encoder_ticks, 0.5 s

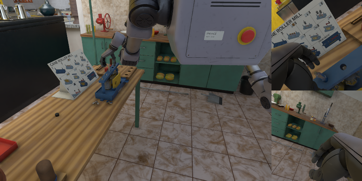R joints -8 18 135 0 -72 40, 458 -328 321, 38 15 -92, 87 -41 29, 14, tips 15 32 124, 22 61 125, 5 61 125, -11 40 66, -27 38 60. L joints 41 10 55 -21 -82 72, 630 452 218, 4 -10 -99, -24 -97 9, 58, tips 15 -10 125, 24 -83 125, 5 -83 125, -14 -84 122, -36 -84 110. Torso joints 562. Base. Camera -555 244 645, 88 1 -48, 1 -100 1
1952,2248,3585,2052,1232,2507,14,15,32,124,22,61,125,5,61,125,-11,40,66,-27,38,60,2511,2165,2672,1808,1114,2864,58,15,-10,125,24,-83,125,5,-83,125,-14,-84,122,-36,-84,110,562,0,0,2048

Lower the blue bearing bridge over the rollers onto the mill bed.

1952,2248,3585,2052,1231,2507,14,15,32,124,22,61,125,5,61,125,-11,40,66,-27,38,59,2506,2164,2680,1808,1111,2864,58,15,-10,125,24,-84,126,5,-84,126,-14,-84,122,-36,-84,110,562,0,0,2048
